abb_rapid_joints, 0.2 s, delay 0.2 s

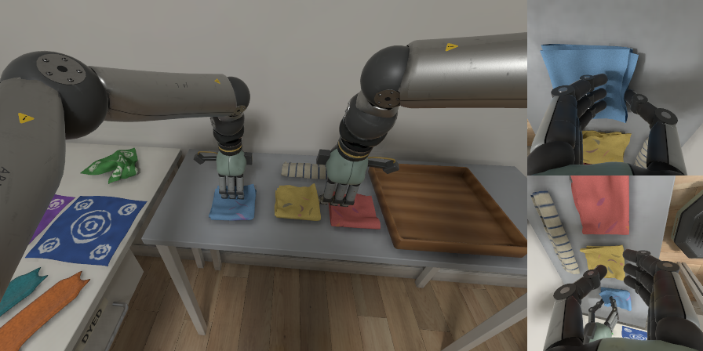R joints 124 27 -118 105 -64 12 -12, 581 -114 133, 26 6 -96, -97 2 -26, 24, tips 0 -21 145, 23 20 146, 0 20 146, -23 20 147. L joints 108 11 -128 66 -64 27 -31, 669 138 32, 5 1 -100, 100 4 5, 25, tips 0 22 145, 23 -20 147, 0 -20 146, -23 -20 147. Torso joints 615. Base. Camera 140 7 550, 75 7 -66, 9 -100 0
T_ROB_R: MoveAbsJ [123.9,26.5,-118.1,104.8,-63.9,11.9,-11.8], vmax, fine, tool0;
T_ROB_R: g_MoveTo 23.8;
T_ROB_R: Set_thumb [0.0,-21.3,144.8];
T_ROB_R: Set_index [23.0,19.9,146.4];
T_ROB_R: Set_middle [0.0,20.3,146.4];
T_ROB_R: Set_ring [-23.0,19.8,146.6];
T_ROB_L: MoveAbsJ [108.5,10.7,-128.1,65.7,-63.8,27.4,-31.5], vmax, fine, tool0;
T_ROB_L: g_MoveTo 25.0;
T_ROB_L: Set_thumb [0.0,22.3,144.7];
T_ROB_L: Set_index [23.0,-19.6,146.5];
T_ROB_L: Set_middle [0.0,-20.4,146.1];
T_ROB_L: Set_ring [-23.0,-19.6,146.7];
Set_torso [615.0];
Set_base [0.0,0.0,0.0];

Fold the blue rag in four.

T_ROB_R: g_MoveTo 24.3;
T_ROB_R: Set_thumb [0.0,-21.6,145.2];
T_ROB_R: Set_index [23.0,19.6,146.3];
T_ROB_R: Set_middle [0.0,20.4,146.4];
T_ROB_R: Set_ring [-23.0,20.0,146.5];
T_ROB_L: MoveAbsJ [107.2,11.7,-125.6,65.2,-63.3,21.5,-32.1], vmax, fine, tool0;
T_ROB_L: Set_thumb [0.0,22.8,144.7];
T_ROB_L: Set_index [23.0,-19.9,146.5];
T_ROB_L: Set_middle [0.0,-20.5,146.1];
T_ROB_L: Set_ring [-23.0,-19.8,146.6];
Set_base [0.0,-0.1,0.0];
